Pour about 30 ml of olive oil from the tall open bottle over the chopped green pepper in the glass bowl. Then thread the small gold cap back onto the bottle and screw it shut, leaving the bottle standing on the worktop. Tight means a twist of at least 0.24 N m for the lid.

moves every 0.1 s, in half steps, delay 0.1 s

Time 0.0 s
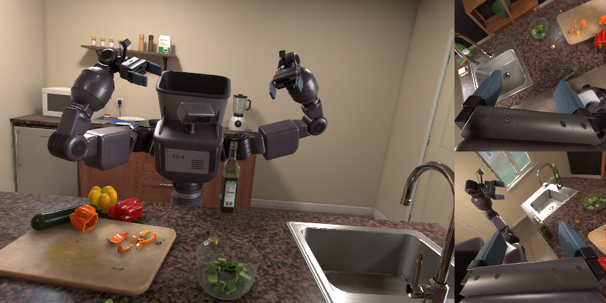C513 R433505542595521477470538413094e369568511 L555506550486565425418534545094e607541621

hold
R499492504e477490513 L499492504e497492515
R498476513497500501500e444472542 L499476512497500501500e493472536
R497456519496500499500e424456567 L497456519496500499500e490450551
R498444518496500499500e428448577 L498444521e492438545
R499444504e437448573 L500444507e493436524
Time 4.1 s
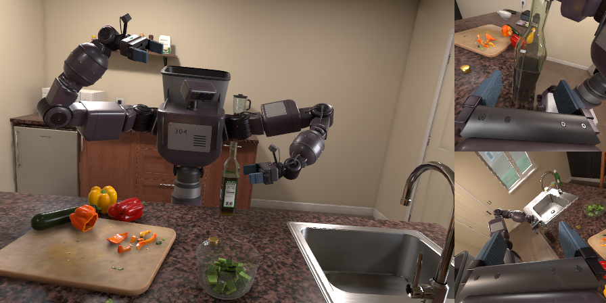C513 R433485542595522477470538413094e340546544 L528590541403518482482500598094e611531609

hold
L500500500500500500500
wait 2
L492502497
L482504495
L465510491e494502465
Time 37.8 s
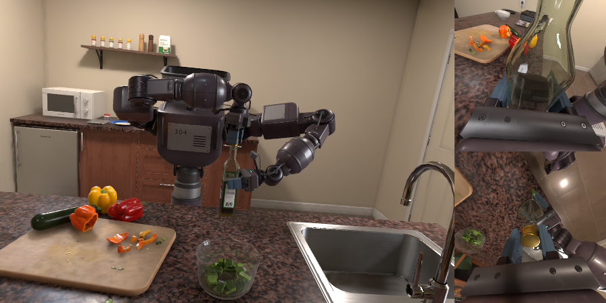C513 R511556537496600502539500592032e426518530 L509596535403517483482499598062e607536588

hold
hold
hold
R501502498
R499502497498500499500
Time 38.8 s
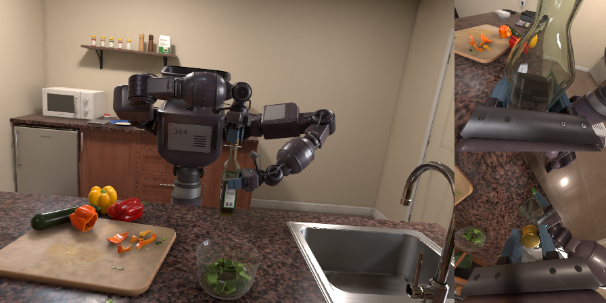C513 R511557536499600501539500592032e426517531 L509596535403517483482499598062e607536587

R499504497
R501504498
R499506497
R500506500
hold
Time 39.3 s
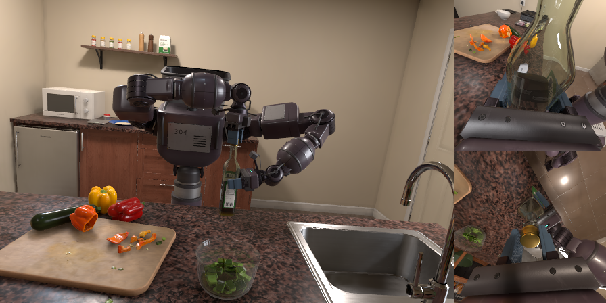C513 R511558536500600500539500592032e425517530 L509596534403517483482499598062e607536587

R500504500
R499504502
R499504502
R500504500
R500504500
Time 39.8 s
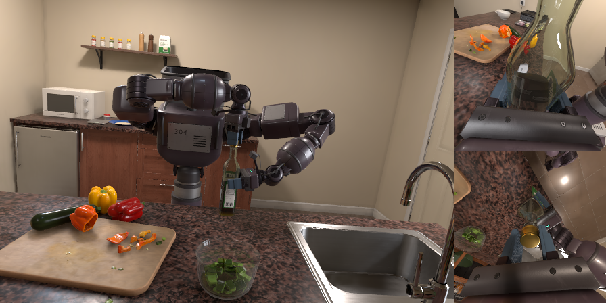C513 R511559537500600500539500592032e425518530 L509596535403517483482499598062e607536587

R500504500
hold
hold
hold
R500502500500512500500
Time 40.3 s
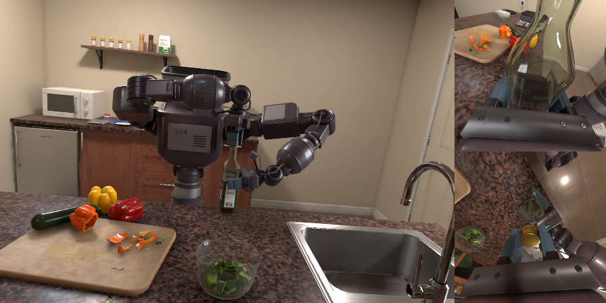C513 R511559537500600500539500592032e425518530 L509596535403517482482499598062e607536587

R500504500500530500500
R500504500498548499500
R498504499498564499500
R498504499498574499500
R501504498500576500500
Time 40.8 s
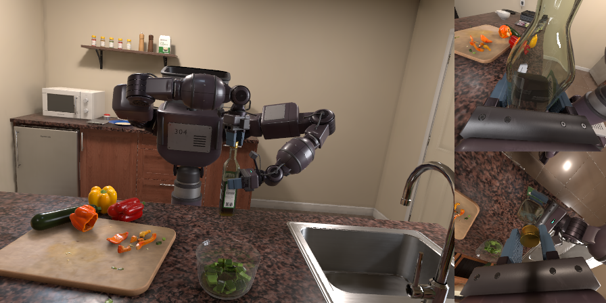C513 R511560537500600500572500569032e425517531 L509596535403517483482500598062e607536587

R501504498500576500500
R501504498498576499500
R500504500499576497500
R502504501499576497500
R503502499499576497500
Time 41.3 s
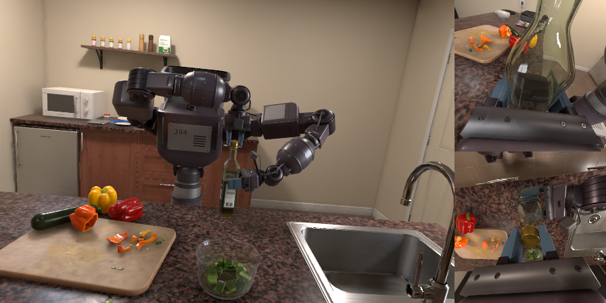C513 R511560537499600500600501506032e425512532 L509596535403517483482500598062e607536587

R503502499499574497500
R501502498499574497500
R502504501499576497500
R503504499498576496500
R503504499498576496500
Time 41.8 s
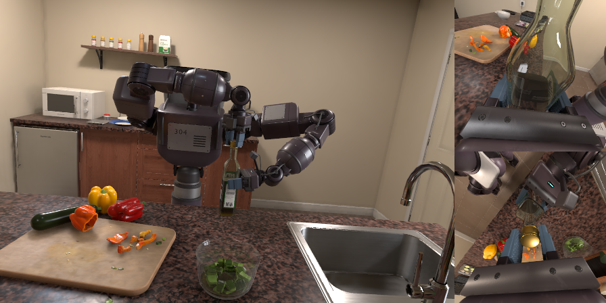C513 R511560537498600500580501441032e425508535 L509596535403517483482500598062e607536587

R503502499499576497500
R503502499498574496500
R503504499498574496500
R501504498498576496500
R501504498498576499500
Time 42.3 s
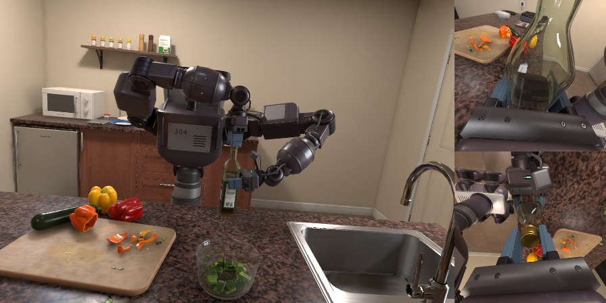C513 R511560537499600501524501403032e425503538 L509596535403516482482499598062e607536587

R501504498498576499500
R503502499498576499500
R501504498498576499500
R502504497498576499500
R501504498498576499500
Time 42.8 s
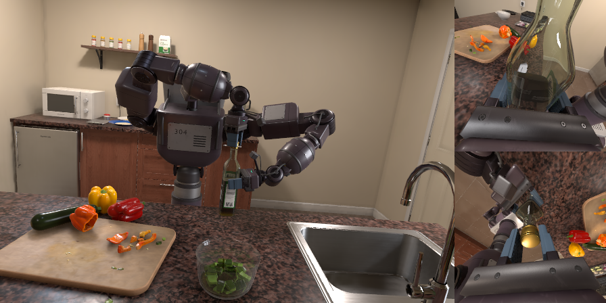C513 R511560537499600500455500411032e426497542 L509596534403517483482499598062e607536587

R501502498498574499500
R503504499499574497500
R503504499499576497500
R501504498499576497500
R501502498499576497500
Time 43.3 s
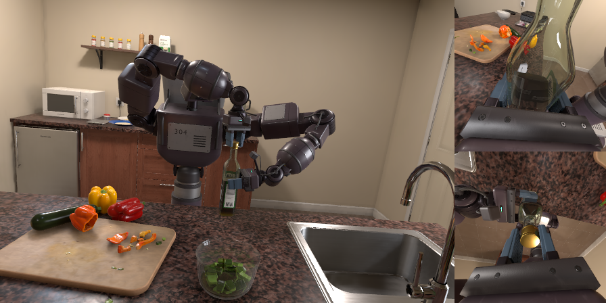C513 R511560537499600500408499460032e428491547 L509596534403517483482499598062e607536587

R501504498499574497500
R503504499499568497500
R504504498499558497500
R504502498499546497500
R502504497499536497500
